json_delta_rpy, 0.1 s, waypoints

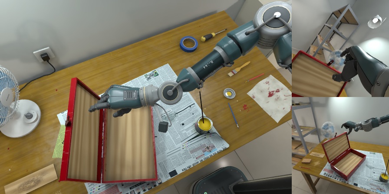R 533 -566 431, 59 -23 -77, 71 -30 64, 49, tips 15 3 124, 15 90 125, 6 43 74, -10 40 66, -21 39 60. Camera 536 -295 1054, -21 -38 -90, -90 44 2

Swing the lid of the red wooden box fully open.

{"done": true}
